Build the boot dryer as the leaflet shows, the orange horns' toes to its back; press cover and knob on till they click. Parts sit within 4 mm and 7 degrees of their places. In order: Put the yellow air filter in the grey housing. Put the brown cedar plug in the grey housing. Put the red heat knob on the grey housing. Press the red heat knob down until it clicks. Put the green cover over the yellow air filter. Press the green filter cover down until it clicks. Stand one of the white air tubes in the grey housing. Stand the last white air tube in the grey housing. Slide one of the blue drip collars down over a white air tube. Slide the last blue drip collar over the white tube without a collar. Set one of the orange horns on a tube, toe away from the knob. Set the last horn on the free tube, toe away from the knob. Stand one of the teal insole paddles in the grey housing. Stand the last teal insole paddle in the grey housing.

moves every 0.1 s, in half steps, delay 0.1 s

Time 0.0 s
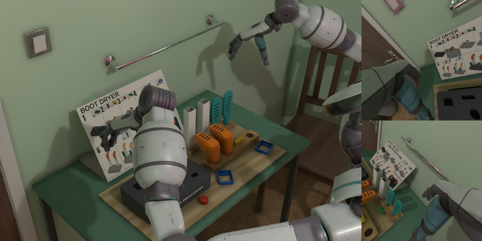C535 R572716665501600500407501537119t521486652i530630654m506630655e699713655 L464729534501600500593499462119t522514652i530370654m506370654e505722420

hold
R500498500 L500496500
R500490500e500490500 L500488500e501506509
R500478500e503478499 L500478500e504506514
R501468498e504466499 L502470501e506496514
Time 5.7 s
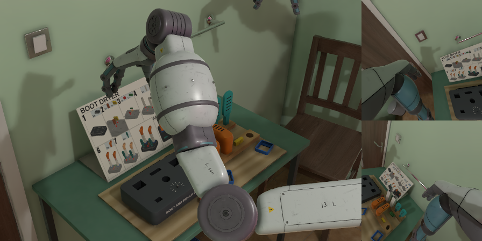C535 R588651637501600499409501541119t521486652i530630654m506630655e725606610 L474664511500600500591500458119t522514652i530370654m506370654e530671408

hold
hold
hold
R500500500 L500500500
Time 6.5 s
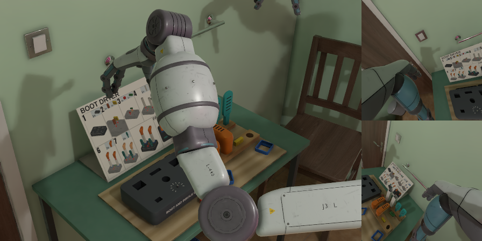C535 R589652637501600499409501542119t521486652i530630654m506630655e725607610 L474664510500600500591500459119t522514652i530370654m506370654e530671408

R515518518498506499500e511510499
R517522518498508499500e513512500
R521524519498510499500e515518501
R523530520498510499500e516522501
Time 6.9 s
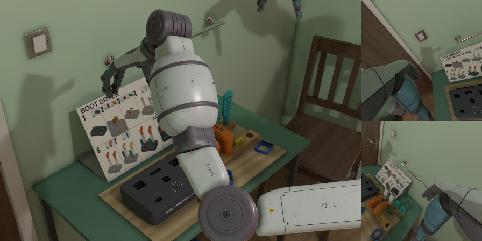C535 R592656641501600498412502547119t521486652i530630654m506630655e728610610 L474664511500600500591500459119t522514652i530370654m506370654e530671408

R523538520499510497500e514526502
R522540522498512499500e516528501
R523546520498512499500e514530502
R523548520498512499500
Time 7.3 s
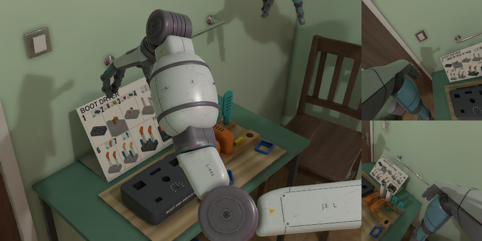C535 R598664646502600496416503554119t521486652i530630654m506630655e731616610 L474664511500600500591500458119t522514652i530370654m506370654e530671408

R520550517498512499500
R517560512497512497500e507536504
R513562511497512497500e507542504
R508560507498512499500e503544505
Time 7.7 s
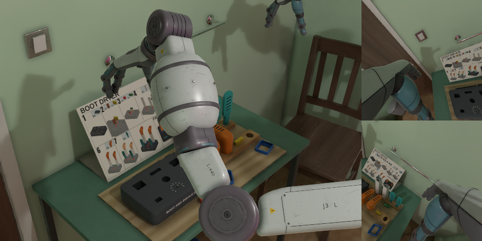C535 R602676649502600494422505562119t521486652i530630654m506630655e734624611 L475664511500600500591500458119t522514652i530370654m506370654e530671408

R503564503498510499500e498546506
R498564499498510499500e494550506
R494566494496510499500e491552510
R487562487498508499500e486550510
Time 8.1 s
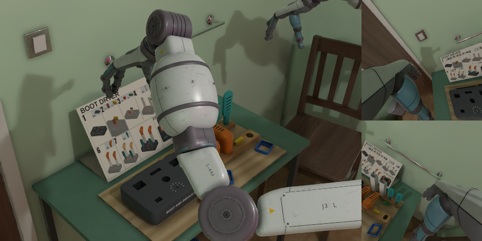C535 R603690649502600491427507568119t521486652i530630654m506630655e734634613 L474664511500600500591500459119t522514652i530370654m506370654e530671408

R480564483498506499500e483552507
R473564479498506499500e479552508
R470558476500506500500e474544508 Le495506503
R464552474e472536508
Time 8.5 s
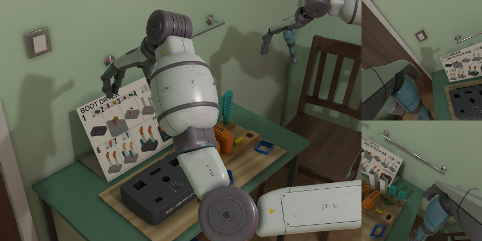C535 R598704645502599489431509572119t521486652i530630654m506630655e731646614 L475665511500600500591499458119t522514652i530370654m506370654e530671408

R459542470502502501500e466536508
R459550464502502501500e461538509
R457548463e461532509
R453536464504500501500e460526508
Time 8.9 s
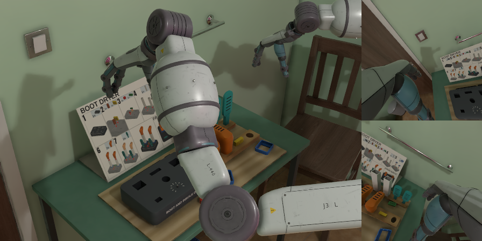C535 R590715639501600491432508573119t521486652i530630654m506630655e724654616 L475664510500600500591500458119t522514652i530370654m506370654e531671408

R452528466506500502500e458522507 L498496499
R455526464506500502500e458520507
R457524463506498502500e458516507
R457516465506498502500e460512506
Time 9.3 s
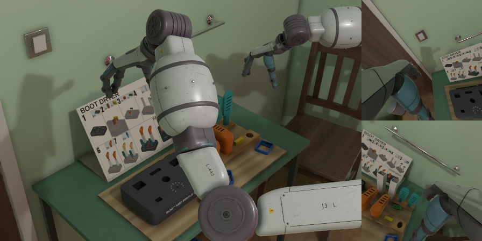C535 R580721631500600494432504573119t521486652i530630654m506630655e714659618 L474664510500600500591499459119t522514652i530370654m506370654e530671408

R459510466506498502500e463508505
R462510469506498502500e461506504
R466510470506498502500e467504504
R469508473505496504500e470502503
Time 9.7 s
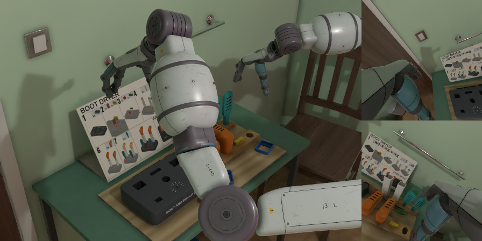C535 R571724624499600498431500572119t521486652i530630654m506630655e706661619 L474664510500600500591500459119t522514652i530370654m506370654e530671408

R471504478e474500502
R475504479504498501500e474500502
R478500482506498502500e479498501
R484502484e485500501
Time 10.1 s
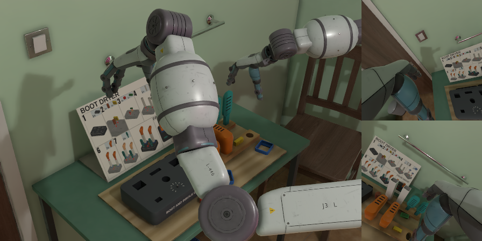C535 R565725620497600502429497571119t521486652i530630654m506630655e700661620 L474664510500600500591500459119t522514652i530370654m506370654e530671408

R487500487502500501500e487498502
R490502491502500501500
hold
R498500499
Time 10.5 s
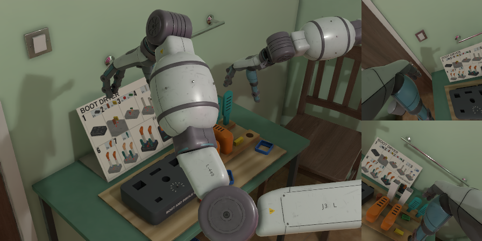C535 R562725617497600504429495571119t521486652i530630654m506630655e696661620 L474664510500600500591500459119t522514652i530370654m506370654e530671408

hold
hold
hold
R502514501t500502501i500498501m500497500 L497508497502504501500
R504532501t500506501i500494501m500494500 L492518491503510503500
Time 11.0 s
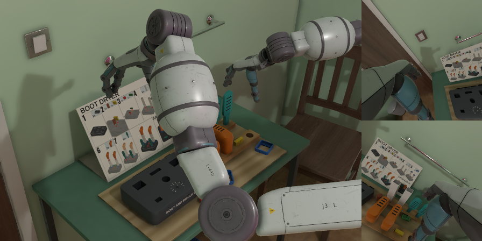C535 R562725617496600503429495570119t521486652i530630654m506630654e696661620 L474664510500600500591500458119t522514652i530370654m506370654e530671408

R506556502t500509501i500491501m500491500 L488532486505516504500
R507574504t500510501i500490500m500490500 L483540480509522505500
R509594505t500510500i500490500m500489500e501520496 L480552472511528506500
R511604506502498501500t500510500i500490500m500489500 L476558471511532506500
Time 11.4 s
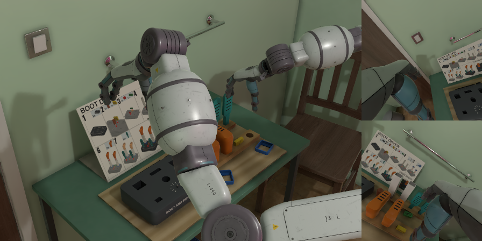C535 R564739618497600503429495571100t522497653i530618655m506619654e696665619 L471672507497600505584505446119t522514652i530370654m506370654e532677401

R511604506t500511500i500490500m500489500 L474560469513534506500
R511608506t500511500i500490500m500489500 L474564469513534506500
R509598505499500502500t500511500i500490500m500489500 L476564471512532508500
R507582504t500510500i500490500m500489500e493524496 L474562470512532508500
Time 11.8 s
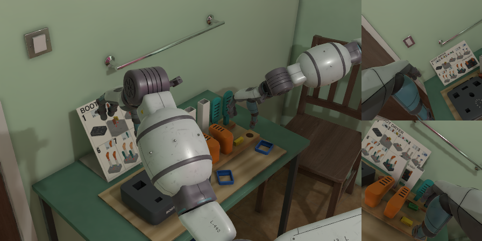C535 R566762619497600504429495570073t522511653i530605655m506605654e695671618 L466685501494599514567514427119t522514652i530370654m506370654e536687389

R506560502t500509500i500489500m500489500 L474564469513534506500
R502538501t500509500i500489500m500489500 L474564469513534506500
R500516500t500509500i500489500m500489500 L474560469513532506500
Rt500509500i500494500m500495500 L474564469513532506500
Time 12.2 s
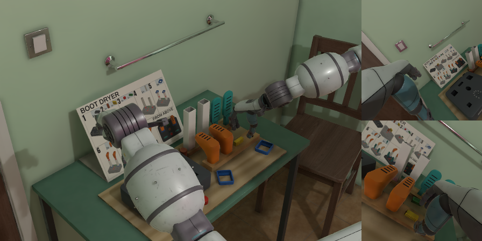C535 R567773620496600504429495570048t522522653i530591655m506591655e694676617 L461698495493597525546525415119t522514652i530370654m506370654e541695381

Rt500509500i500494500m500495500 L476566471513534506500
Rt500502499i500496499 L473564472512534508500
Rt501515496i500486497m500492498 L473570472510532508500
Rt500501500i500499500m500498500 L475582473508532507500
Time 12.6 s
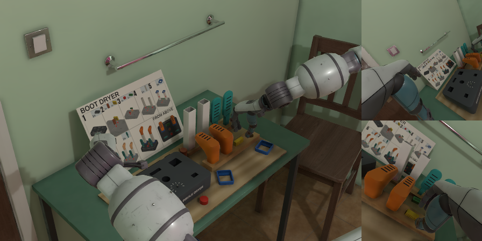C535 R567774620496600504429494570032t522531653i530583654m506584654e694676617 L455712489496593536522536409119t522514652i530370654m506370654e544701380

Rt500505500i500498500m500498500 L478594476508528507500
Rt501515496i500492497m500495498 L483598482507520504500
Rt500498501i500503501m500501501 L491590489503512503500
Rm500503501 L496574494501508503500e505508518
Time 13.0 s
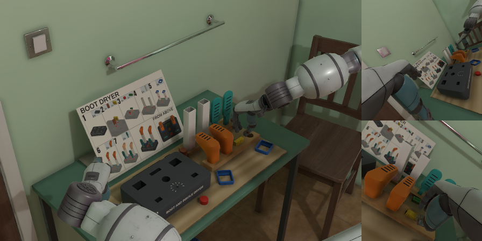C535 R567774620496600504429495570012t522544650i530574652m506579653e694676617 L451732484499591542503542409119t522514652i530370654m506370654e546706386

Ri500508502 L497554497
R500500500 L499536497
L503522499
hold
